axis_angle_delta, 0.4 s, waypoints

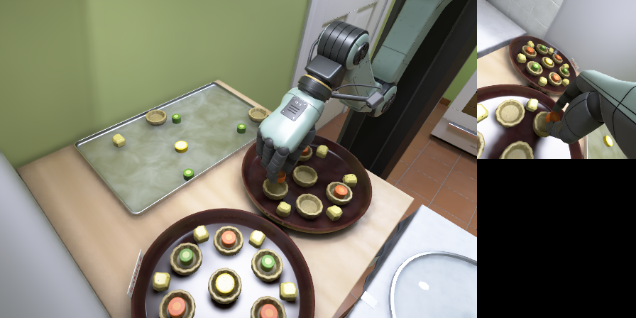R 599 -19 75, 3 0 -100, 100 -7 3, 10, tips 20 36 149, 21 77 150, 8 53 80, -13 50 72. Base. Camera 969 167 511, -54 -44 -71, -68 73 7

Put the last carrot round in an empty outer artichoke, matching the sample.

position: 0.1 -0.1 -2.4; rotation: -0.53 0.70 -0.49 0.1; gripper: 0.0; thumb: 0.1 0.3 -0.1; index: 0.0 -0.2 -0.1; middle: 0.0 0.0 0.0; ring: 0.0 0.0 0.0
base: 0.0 0.0 0.0
